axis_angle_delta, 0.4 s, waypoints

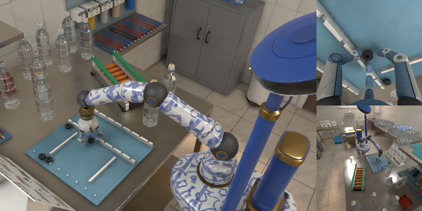R 638 145 39, 1 -4 -100, 88 47 -1, 40, tips 0 -29 147, 24 14 147, -24 14 147. Base. Camera -124 909 1200, 36 -66 -66, -83 -55 9

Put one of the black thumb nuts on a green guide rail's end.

position: 0.0 -0.1 -1.2; rotation: -0.29 -0.94 -0.17 0.1; gripper: 4.1; thumb: 0.0 0.0 0.0; index: 0.0 0.0 0.0; middle: 0.0 0.0 0.0
base: 0.0 0.0 0.0
